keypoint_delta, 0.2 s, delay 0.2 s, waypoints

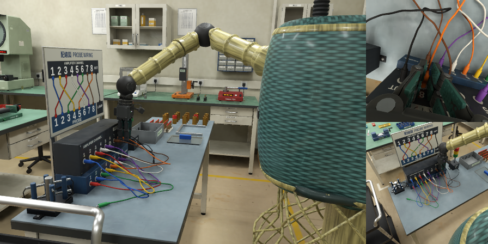R -259 365 1268, -5 100 1, -17 0 -99, 13. Base. Camera 492, 1 22 97, 100 -3 0

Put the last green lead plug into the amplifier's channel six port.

R501498499502500513497500486 B500500500
